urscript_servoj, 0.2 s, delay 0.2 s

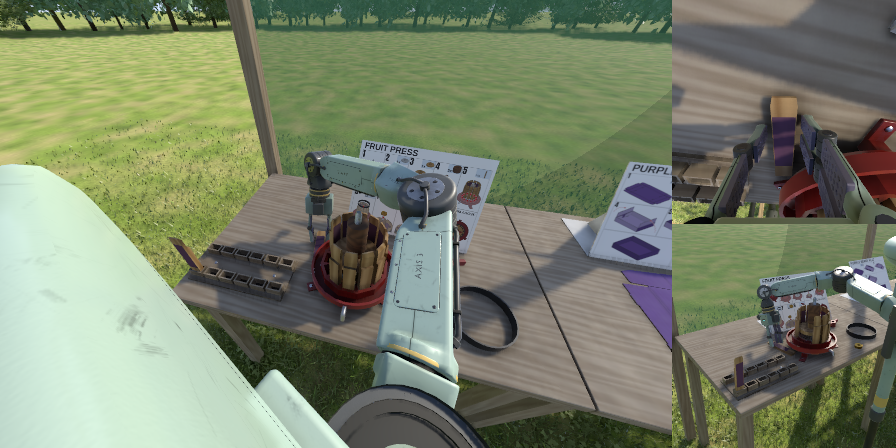R joints -14 101 -108 71 -61 90 44, 592 418 790, -25 -17 -95, 57 -82 0, 42. Torso joints 618. Base. Camera 220 51 1351, 56 45 -69, 62 -78 0
servoj([-0.2379, 1.7623, -1.8822, 1.2334, -1.0574, 1.5651, 0.7711])
rq_move(166)
set_torso([0.618])
set_base([0.000, 0.000, 0.0000])

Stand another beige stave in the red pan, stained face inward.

servoj([-0.2342, 1.7560, -1.8864, 1.2423, -1.0629, 1.5559, 0.7741])
rq_move(208)
